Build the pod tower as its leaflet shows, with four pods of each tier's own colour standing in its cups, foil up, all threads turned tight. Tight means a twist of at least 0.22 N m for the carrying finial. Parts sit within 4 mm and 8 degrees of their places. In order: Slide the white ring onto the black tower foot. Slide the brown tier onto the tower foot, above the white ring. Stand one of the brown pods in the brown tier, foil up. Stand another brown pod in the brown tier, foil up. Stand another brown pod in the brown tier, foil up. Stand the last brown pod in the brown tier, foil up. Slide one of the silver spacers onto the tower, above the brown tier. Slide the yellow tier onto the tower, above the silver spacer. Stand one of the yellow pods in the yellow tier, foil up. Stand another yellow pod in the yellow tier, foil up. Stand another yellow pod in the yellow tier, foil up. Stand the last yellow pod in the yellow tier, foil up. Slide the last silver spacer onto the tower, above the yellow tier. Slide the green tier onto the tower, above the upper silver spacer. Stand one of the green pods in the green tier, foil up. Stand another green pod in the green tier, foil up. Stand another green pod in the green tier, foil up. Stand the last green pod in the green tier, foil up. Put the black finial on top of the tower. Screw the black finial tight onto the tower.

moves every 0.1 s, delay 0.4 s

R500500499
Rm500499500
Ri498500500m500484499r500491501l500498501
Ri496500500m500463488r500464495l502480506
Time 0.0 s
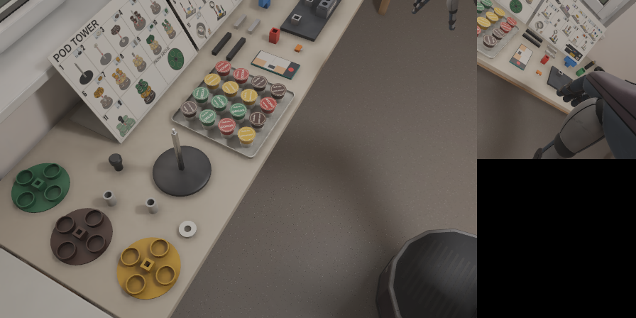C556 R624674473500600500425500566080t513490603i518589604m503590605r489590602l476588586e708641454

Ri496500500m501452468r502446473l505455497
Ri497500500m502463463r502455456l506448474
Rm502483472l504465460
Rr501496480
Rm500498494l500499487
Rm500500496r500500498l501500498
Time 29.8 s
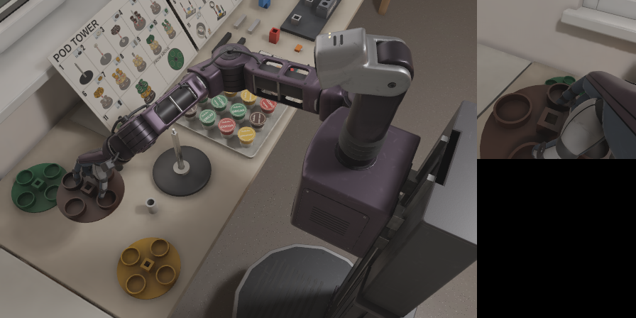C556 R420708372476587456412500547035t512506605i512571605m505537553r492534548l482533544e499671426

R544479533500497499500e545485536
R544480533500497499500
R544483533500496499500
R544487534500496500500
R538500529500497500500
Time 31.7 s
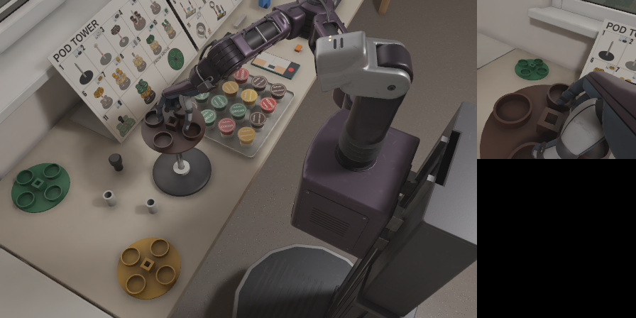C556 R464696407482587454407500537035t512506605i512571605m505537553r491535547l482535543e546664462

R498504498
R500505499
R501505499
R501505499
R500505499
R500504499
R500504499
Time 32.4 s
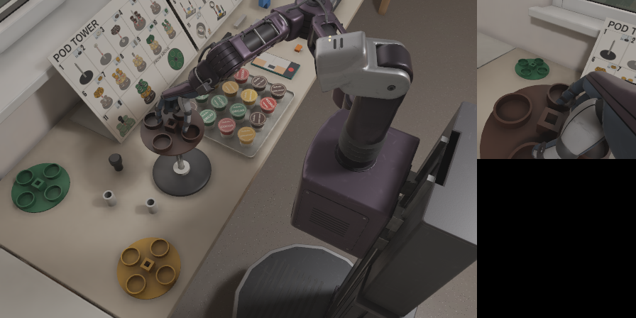C556 R463697407482587454407500537035t512506605i512571605m505537553r491535547l482535543e545665462

R500505498
R500505499
R500505499
R500505499
R501506499
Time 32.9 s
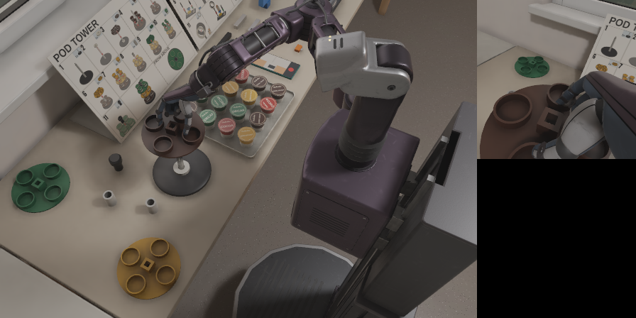C556 R463700407482587454407500537035t512506605i512571605m505537553r491535547l482535543e546666462

R500506499500500499500
R499499499500500499500
hold
hold
hold
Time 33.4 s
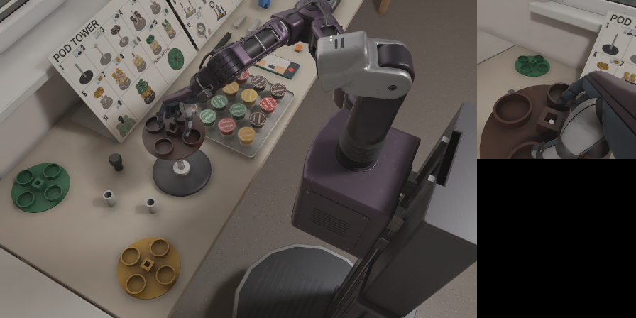C556 R463702407481587454407500537036t513506605i513571605m505537553r491535547l482535543e546667462

hold
R500500499
hold
R500502498
R500503498
R500504498
R500503499
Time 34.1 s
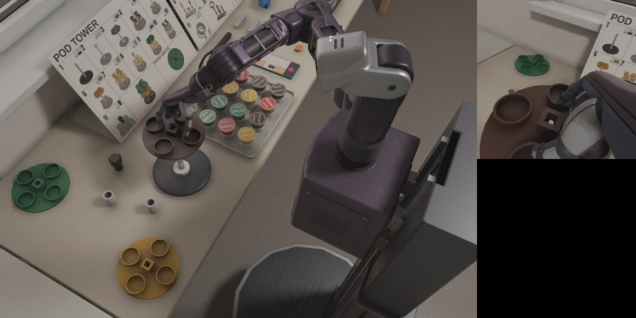C556 R463702407482587453407501537036t513505605i512571605m505537553r491535547l482535543e545667462

R500503499
R500502499
hold
hold
R500512499
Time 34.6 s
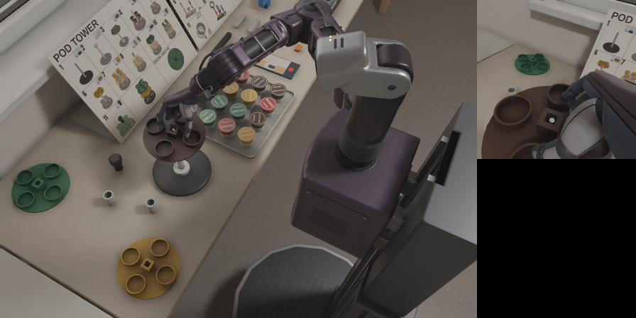C556 R463703407482587454407501537036t512506605i512571605m505537553r491535547l482535543e545668462

R500525499
R500534499
R500536499
R500537499
R500538499
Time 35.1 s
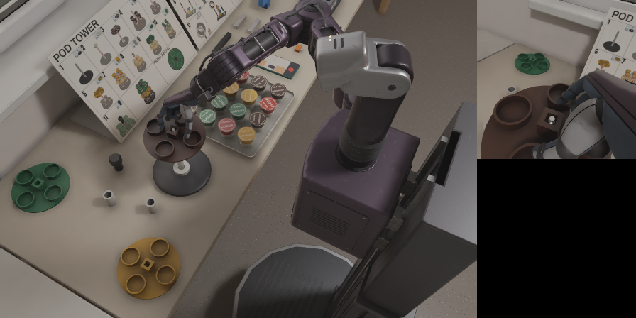C556 R463705407482587454407501537036t512506605i512571605m505537553r491535547l482535543e546669462

R500535499e501517496
R500533499e501516496
R500527499e501513497
R500523499e501512497
R500518499
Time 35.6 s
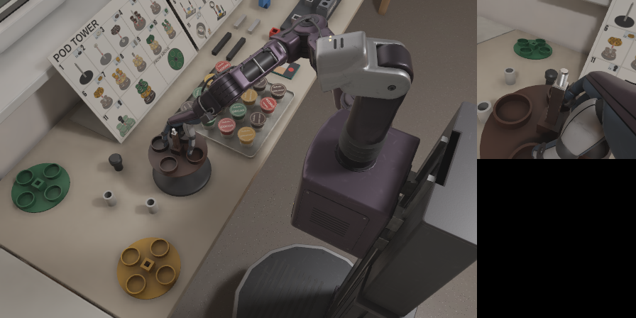C556 R463723407482587453407501537036t512505605i512571605m505537553r491535547l482535543e546679461

R501515499
R500508499
hold
R500500499
hold
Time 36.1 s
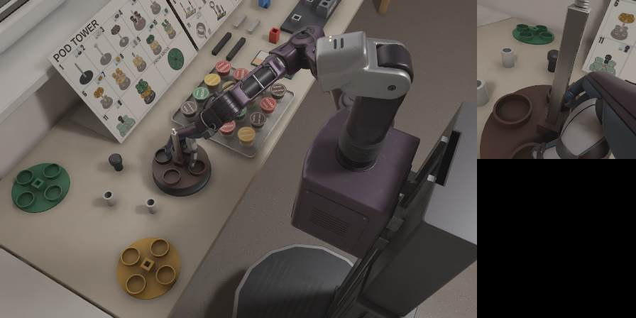C556 R463736407482587453407501537036t512505605i512571605m505537553r491535547l482535543e547686459

hold
Rt501511500i501490500
Rt499500500i500499500
Rt500498500i500502500
Rt500496500i500504500
Rt500494500i500508500m500499502r500500501l500500501
Rt500494500m500500505r501498503l500499504
Rt500498500i500504500m500500505r500499505
Rm500500505
Ri500499500m500500505r500500502l501498503
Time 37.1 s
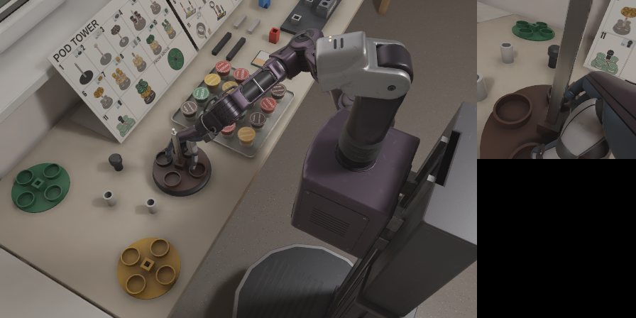C556 R463739407482587453407501537040t512503605i512573605m505537553r491535547l482535543e547687458

Rr500500502l501499503
Rm500500503
Rr500500502
Rr500500502l500500501
R500497499t500504500i500496500r500500502
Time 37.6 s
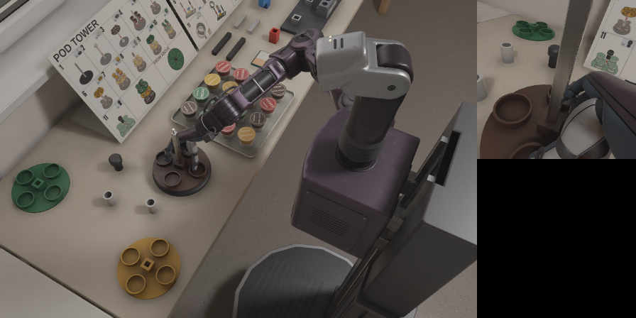C556 R463739407482587453407501537047t512499605i512580605m505537559r491534552l482533547e547687458

R500485501
R500473505502498500500t500504500
R502470520507491500500t501504500i501495500
R503477537513485499500t500501500i500499500
R503484550516480499500t501506500i501493500r500500499
R504490553518479499500t500499500i500502500r500500501
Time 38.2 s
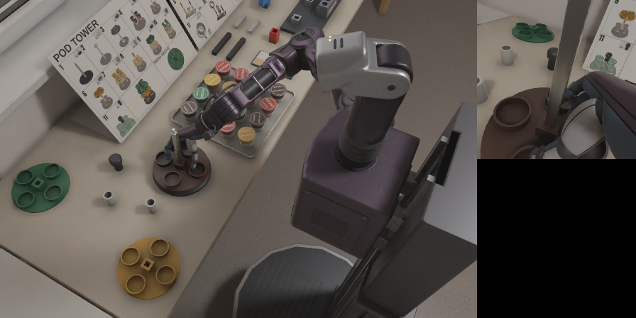C556 R463735408482587454407501537041t512502605i512575605m505537562r492534555l482532550e547686459

R504493554519478499500t500499500r500500501
R505494552519478499500e507478503
R504495553518478499500
R504498550518479499500
R504507536513484499500r500500499
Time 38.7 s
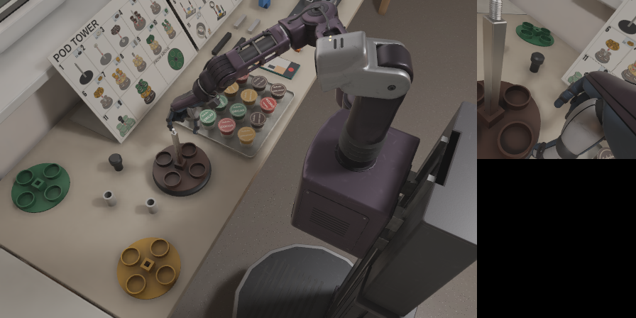C556 R465727429494596472401496509035t513506605i513572605m505537562r492534555l482532550e552671463

R503514522509490499500
R501512509
R500505502
hold
hold
